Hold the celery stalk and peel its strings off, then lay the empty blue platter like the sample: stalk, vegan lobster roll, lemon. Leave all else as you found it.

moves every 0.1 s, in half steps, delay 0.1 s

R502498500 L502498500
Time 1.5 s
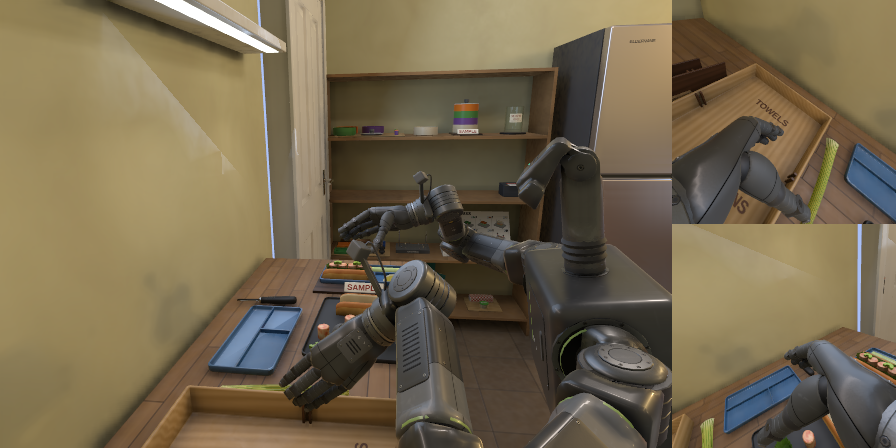C515 R509572490429557457440485578096t515488623i521606624m504606625r487607622l472604602e589593548 L487595399464565567571472565096t515512623i521394624m504394625r487393622l472396602e521585311

R504492499 L504492499
R506478499500500502500e506482499 L504478499500500502500e503492504
R507460497e511464496 L504460499e507480505
R507446497e515450495 L506448497e511466504
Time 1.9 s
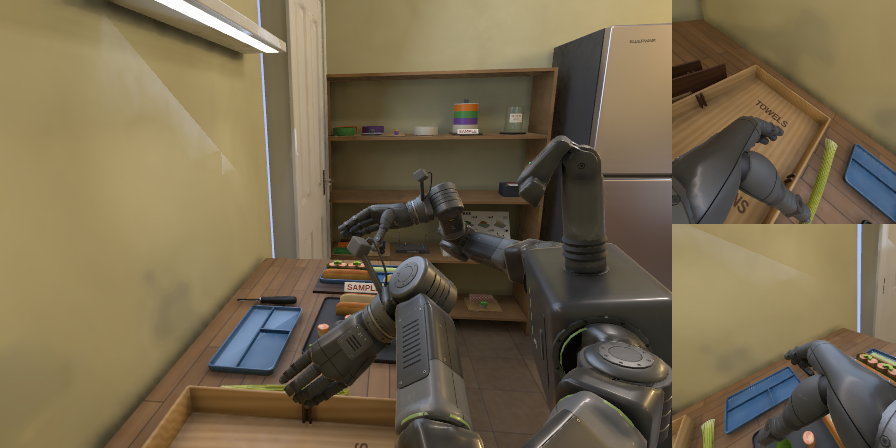C515 R510569490429556457440484578096t515488623i521606624m504606625r487607622l472604602e589592548 L487592399464565567571473565096t515512623i521394624m504394625r487393622l472396602e521584311

R506442499e511446494 L506442497e509460506
R502444500e509448494 L502444500e507460505
R498448500e507450495 L500446500e507458505
R498456500e509458494 L500456500e509462502
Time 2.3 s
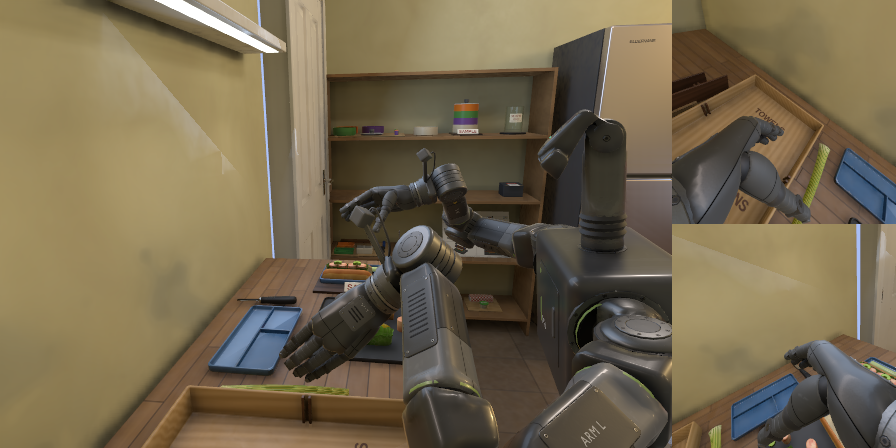C515 R510558490429556457440484578096t515488623i521606624m504606625r487607622l472604602e591582547 L488581399464565567571473565096t515512623i521394624m504394625r487393622l472396602e523577313

R500456500e509456494 L500456500e511462502
R502454500e511454496 L500454500e511458502
R502454500e511452496 L502454500e510456500
R500456500e509454496 L502456500e508458500
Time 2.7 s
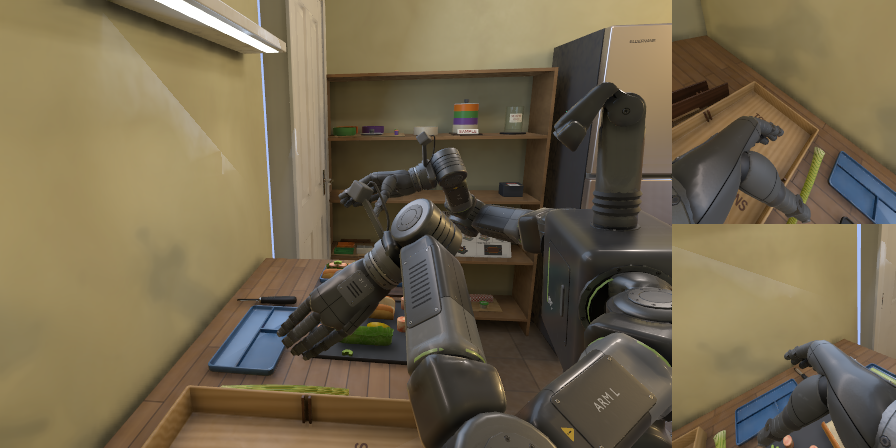C515 R510548490429556457440484578096t515488623i521606624m504606625r487607622l472604602e594570546 L487571399464565567571473565096t515512623i521394624m504394625r487393622l472396602e525566313

R500460500e507456497 L500460500e507462503
R498466500e507464497 L498466500e507470503
R498476500500500498500e512468498 L500478500500500498500e508474500
L500490500e506488499
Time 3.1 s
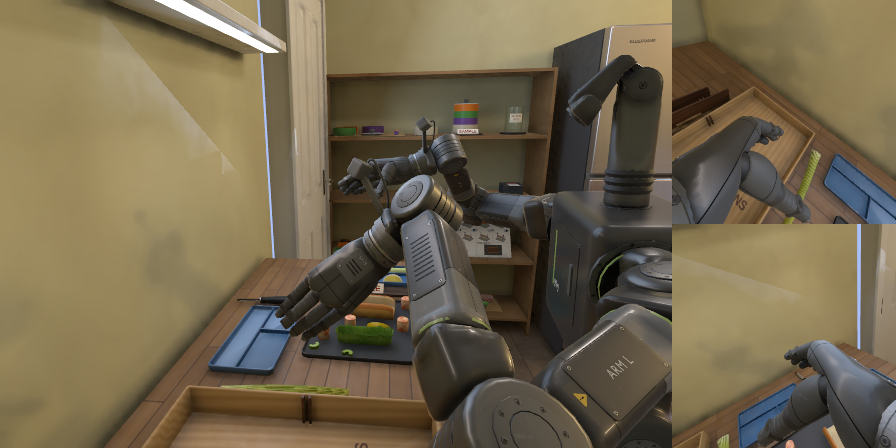C515 R509541490429556457440484578096t515488623i521606624m504606625r487607622l472604602e596563545 L487564399464565567571473565096t515512623i521394624m504394625r487393622l472396602e527560313

R502498500
hold
hold
hold
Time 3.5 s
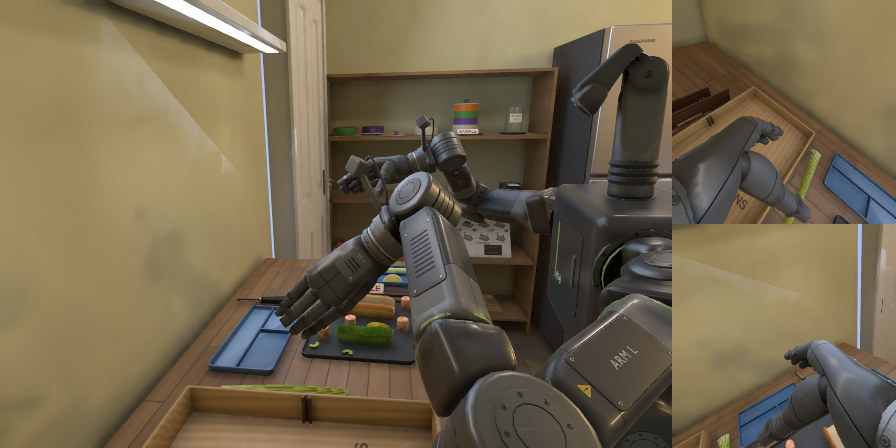C515 R509542490430557457440485578096t515488623i521606624m504606625r487607622l472604602e596562545 L487565399464566567571472565096t515512623i521394624m504394625r487393622l472396602e527560313

hold
B502497497
B505489491
B510478483
B515467476
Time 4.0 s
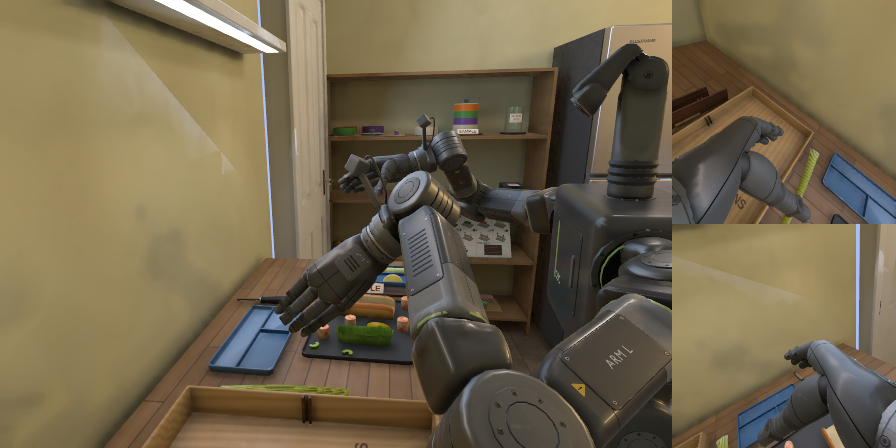C515 R510541493429557459441484579096t515488623i521606624m504606625r487607622l472604602e599562550 L486564403466565568572472564096t515512623i521394624m504394625r487393622l472396602e524560321

B519458469
B522451462
B523446458
B525441455
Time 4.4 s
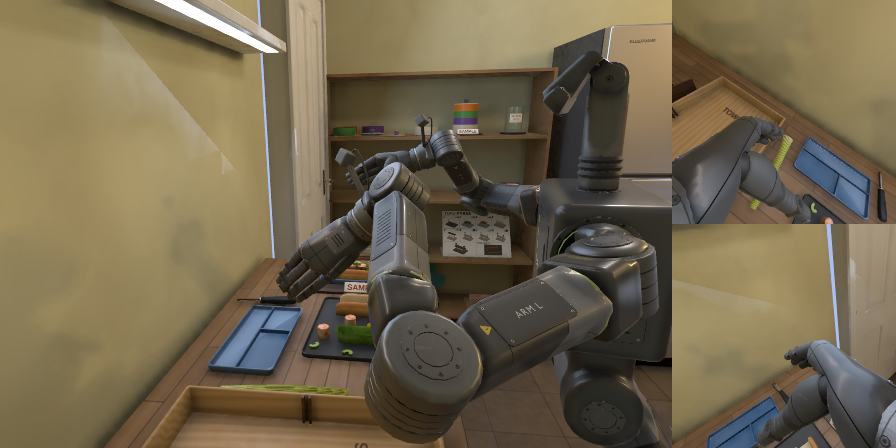C515 R516542526425557466450485585096t515488623i521606624m504606625r487607622l472604602e612562573 L483564438473566570578472556096t515512623i521394624m504394625r487393622l472396602e511559353

B526440454
B526439453
B525441455
B524444458
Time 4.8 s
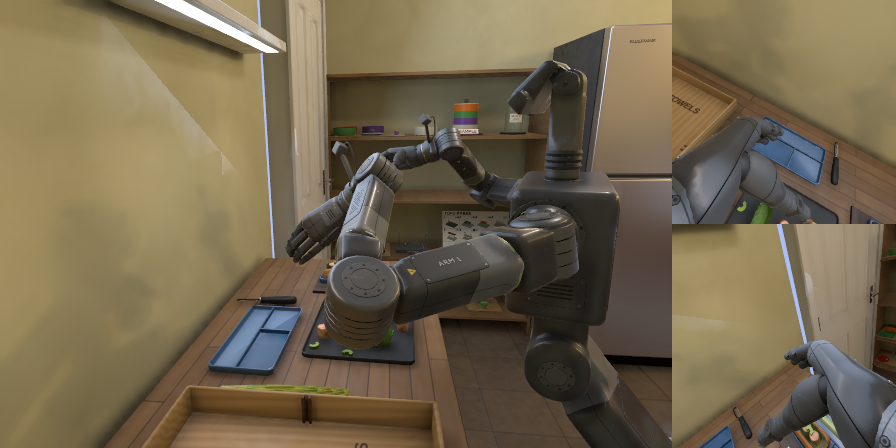C515 R530541566421557476462485591096t515488623i521606624m504606625r487607622l472604602e630562600 L485565484483566574585472545096t515512623i521394624m504394625r487393622l472396602e501560396

B522450462
B519457467
B515466474
B511476481
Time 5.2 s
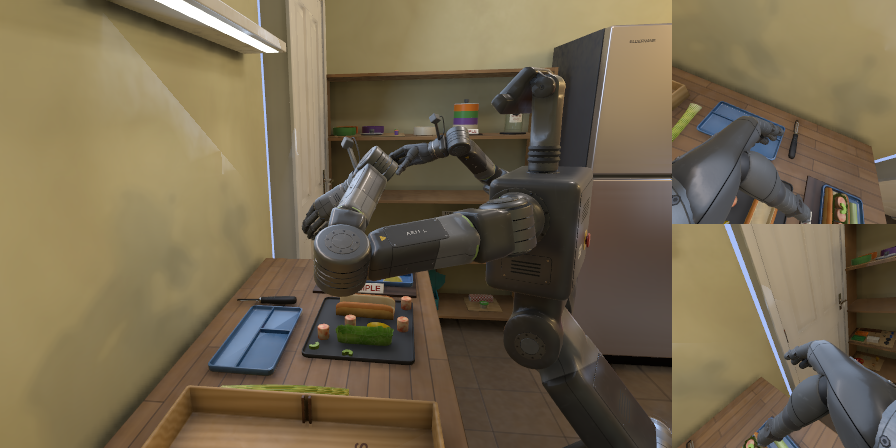C515 R543542595419557484471485595096t515488623i521606624m504606625r487607622l472604602e644562615 L490564517490566575589473536096t515512623i521394624m504394625r487393622l472396602e498559422

B507486489
hold
hold
hold
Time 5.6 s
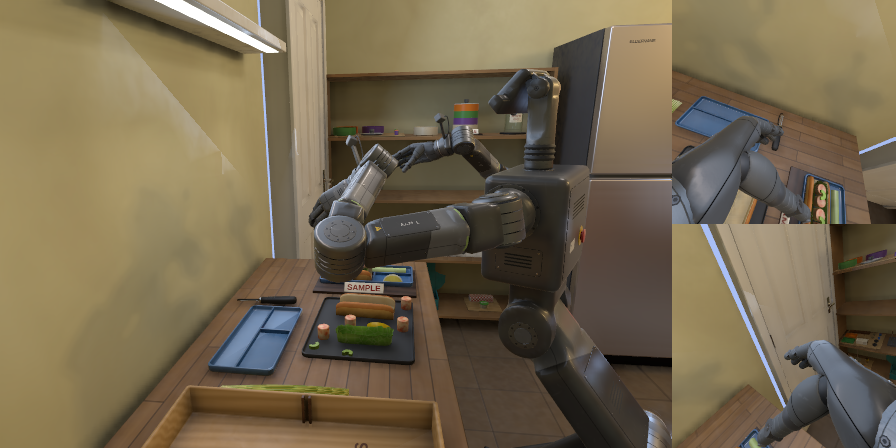C515 R549541604419557487475485596096t515488623i521606624m504606625r487607622l472604602e649562622 L493564529493566575590473533096t515512623i521394624m504394625r487393622l472396602e497559433

hold
hold
hold
hold
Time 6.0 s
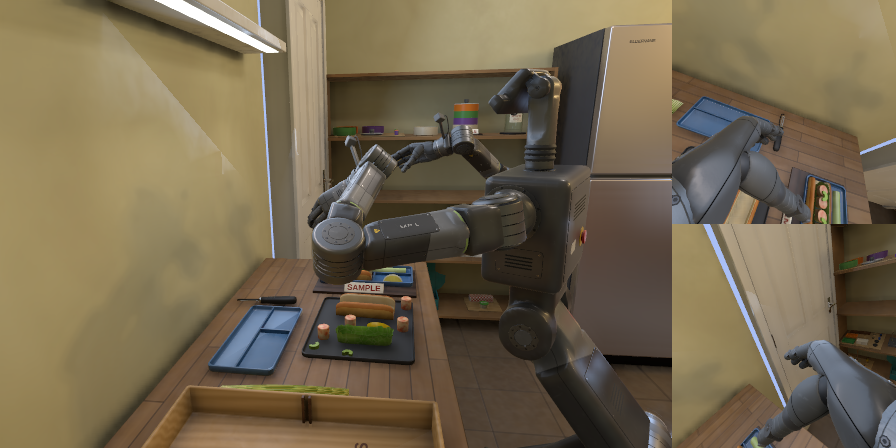C515 R549541604419557487475485595096t515488623i521606624m504606625r487607622l472604602e650562621 L493564528493565575590472533096t515512623i521394624m504394625r487393622l472396602e497560434

hold
hold
hold
L502500502500500498500
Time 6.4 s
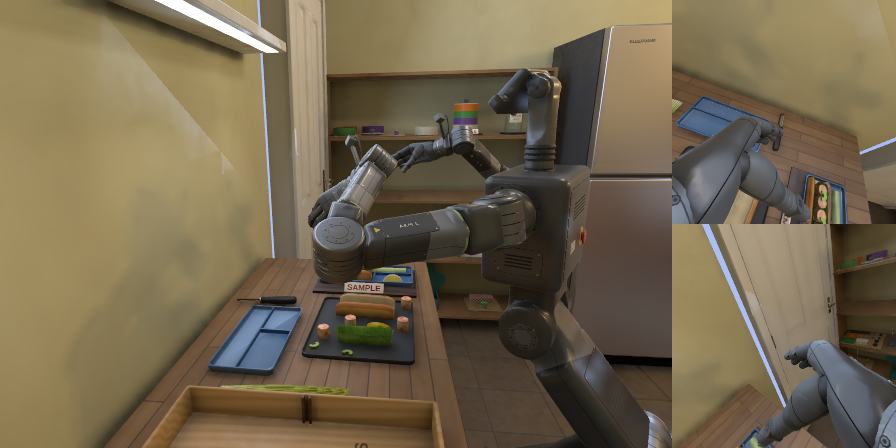C515 R549541604419557487475485596096t515488623i521606624m504606625r487607622l472604602e650562621 L493564529493565575590472533096t515512623i521394624m504394625r487393622l472396602e497560434

L507502505501502496500
L512506508502504491500
L518508509504508487500e501498496
L523512514505508483500e501492494
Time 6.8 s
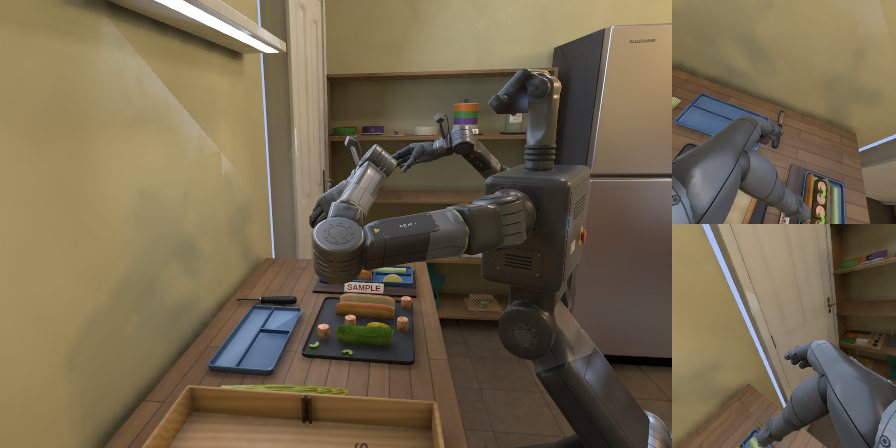C515 R549541604419557487475485596096t515488623i521606624m504606625r487607622l472604602e650562621 L494565530497565576590468531096t515512623i521394624m504394625r487393622l472396602e497560434

L529512515504510479500e501490494
L536514520505512473500e500494498
L543514522508512468500e500496498
L547512524509512464500e500496498
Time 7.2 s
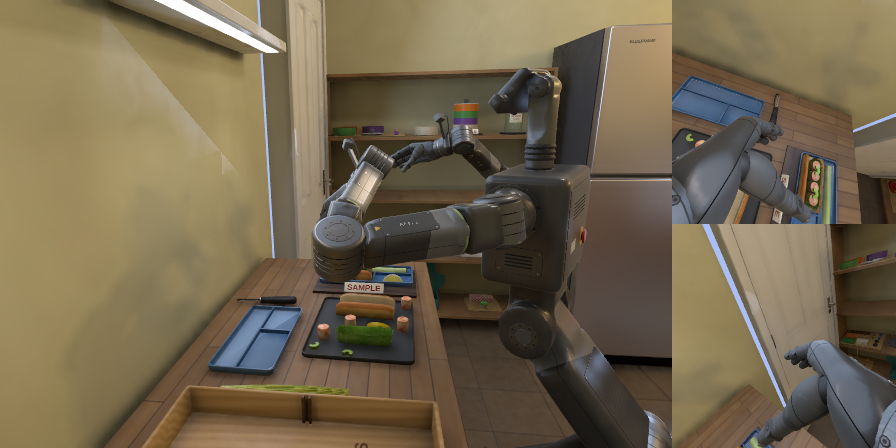C515 R549541604419557487475485596096t515488623i521606624m504606625r487607622l472604602e650562621 L501568533513562578585453523096t515512623i521394624m504394625r487393622l472396602e497559434

L553508522511512459500e501492496
L557504524511510453500e500490492
L561496523514508446500e501494496
L561488523515506442500e501494496
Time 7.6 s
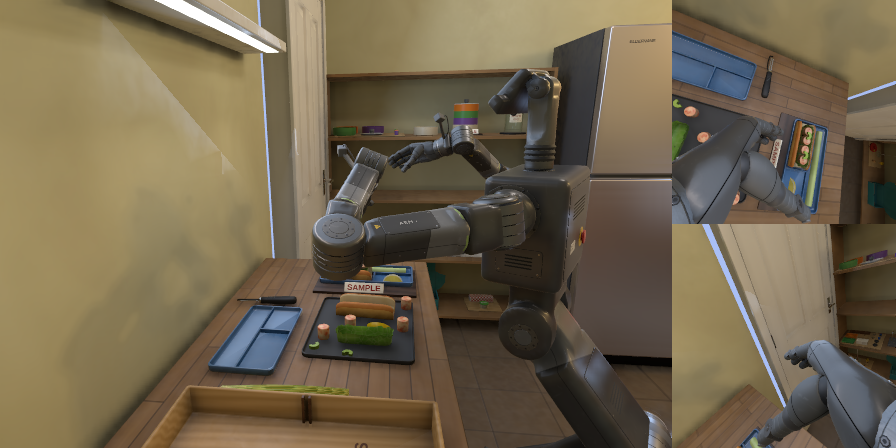C515 R549541604419557487475485596096t515488623i521606624m504606625r487607622l472604602e650562621 L513569539535549580569429513096t515512623i521394624m504394625r487393622l472396602e497557433

L562480525516504436500e501494496
L559468523516500432500e501490496
L553456524516496426500e502486491
L543444524518492421500e502488491
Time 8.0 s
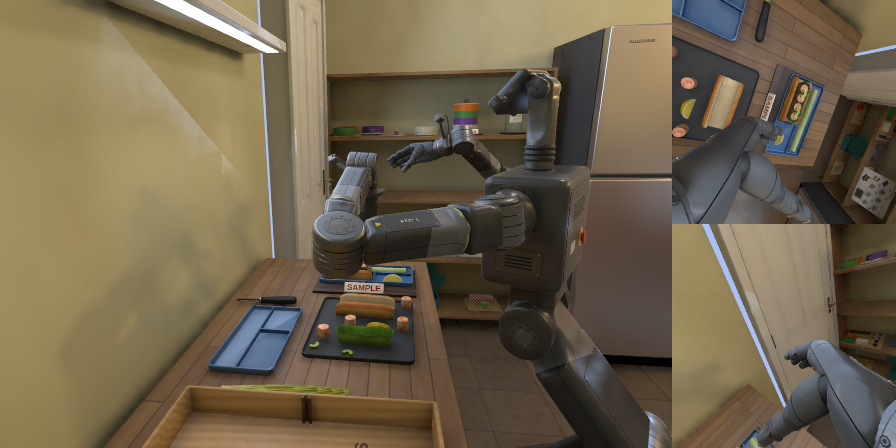C515 R549541604419557487475485596096t515488623i521606624m504606625r487607622l472604602e650562621 L525564544551521583531405504096t515512623i521394624m504394625r487393622l472396602e497555432

L530432527517488419500e502488489
L515424526517482415500e501494496
L495416527516478412500e502490489
L473418528513474408500e502490489
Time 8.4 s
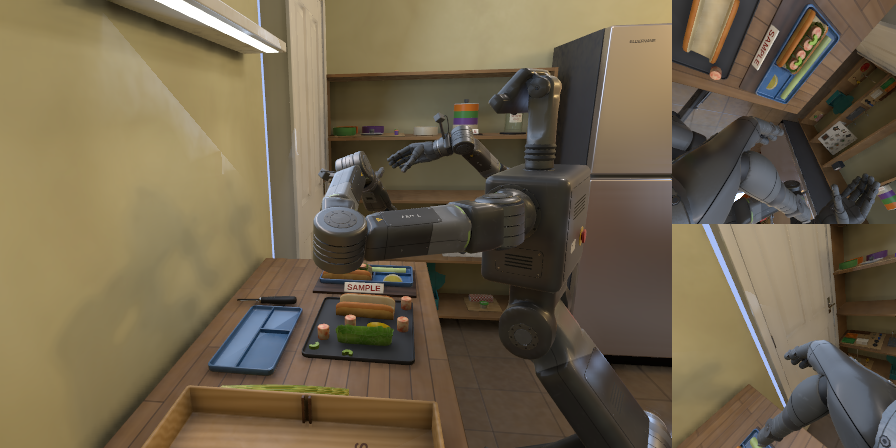C515 R549541604419557487475485596096t515488623i521606624m504606625r487607622l472604602e650562621 L530549549543483589476403494096t515512623i521394624m504394625r487393622l472396602e498553431

L448416526513468406500e503492493
L428424526510464404500e502494489
L413434523508462403500e501494496
L401448523506460401500e501490496
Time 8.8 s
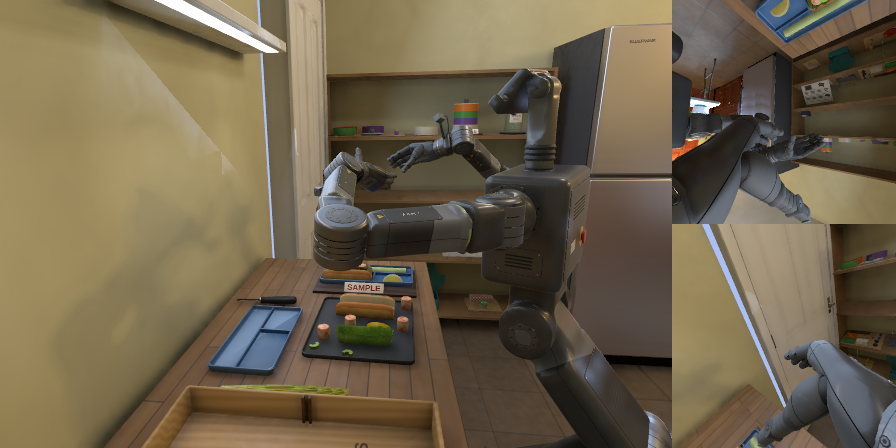C515 R549541604419557487475485596096t515488623i521606624m504606625r487607622l472604602e650562621 L520534554510462592430431479096t515512623i521394624m504394625r487393622l472396602e498552430

L399468525502462402500e499490504
L404488528498464405500e496490513
L415510533494468405500e493494526
L426528537490468406500
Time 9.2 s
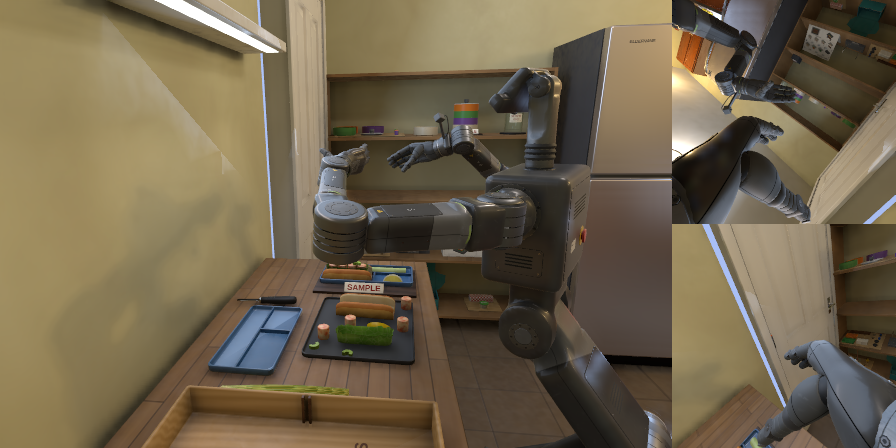C515 R549541604419557487475485596096t515488623i521606624m504606625r487607622l472604602e650562621 L496528561457475587411494455096t515512623i521394624m504394625r487393622l472396602e497549432

L438546538485470409500
L447560534481472412500e493484538
L459574528478472415500e494486534
L469584520472472418500e495490536
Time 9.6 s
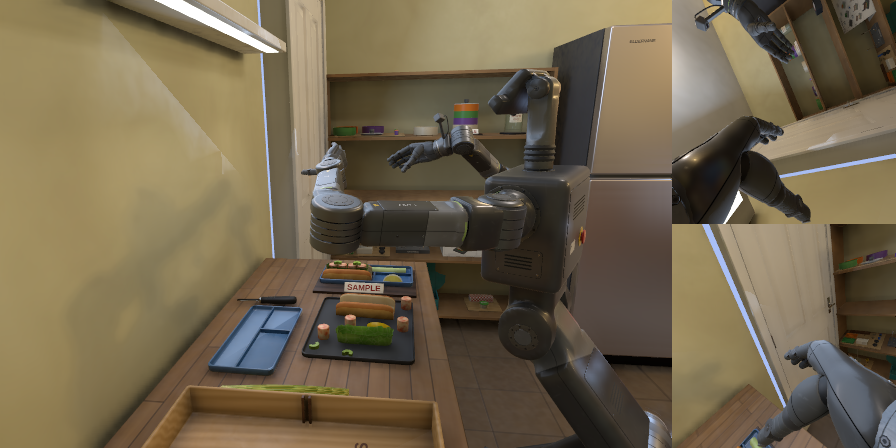C515 R549541604419557487475485596096t515488623i521606624m504606625r487607622l472604602e650562621 L482540568438519576433538436096t515512623i521394624m504394625r487393622l472396602e496546439

L480588510469472424500
L483590497468470429500
L483584483466468439500e498494521
L477580466464470448500e498502513
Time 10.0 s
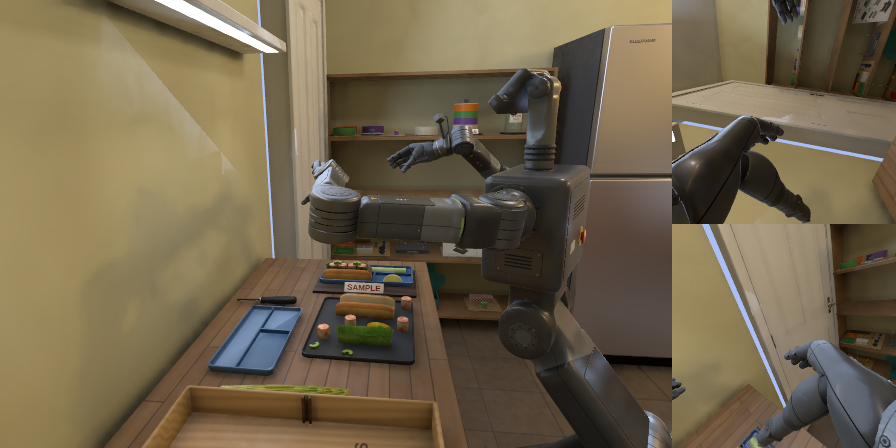C515 R549541604419557487475485596096t515488623i521606624m504606625r487607622l472604602e650562621 L478557569444559558466547419096t515512623i521394624m504394625r487393622l472396602e496544444

L477576452463474454500e499508504
L478570439462480458500e499514496
L485562432463486464500e500514490
L492554428463492466500e500514490
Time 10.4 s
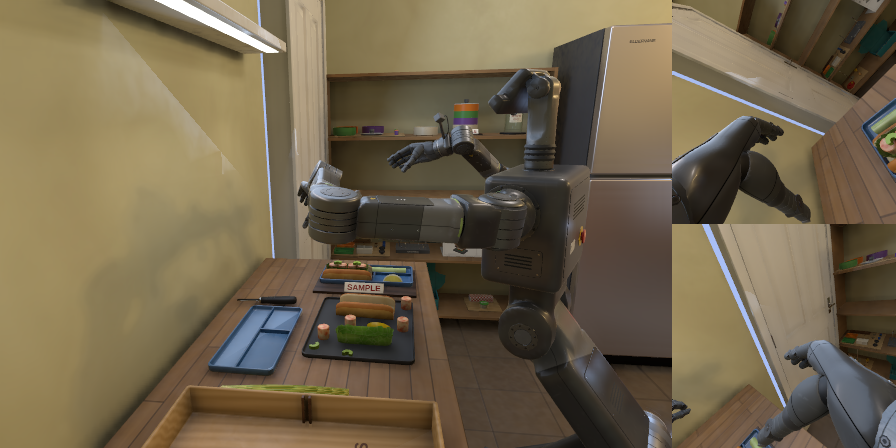C515 R549541604419557487475485596096t515488623i521606624m504606625r487607622l472604602e650562621 L474574560460587530495531405096t515512623i521394624m504394625r487393622l472396602e495546445

L501544431466496470500e501512485
L510536435470502471500e501514485
L515526440474504472500e500512492
L517520448479506475500e500512492
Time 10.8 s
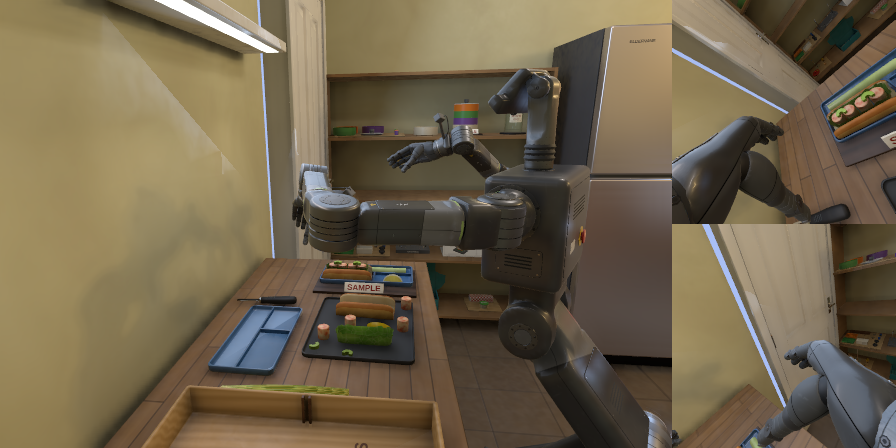C515 R549541604419557487475485596096t515488623i521606624m504606625r487607622l472604602e650562621 L475585544482598505502505400096t515512623i521394624m504394625r487393622l472396602e496549441

L518512456484508479500
L517510462486508480500
L516504468489508484500
L512502477491506487500
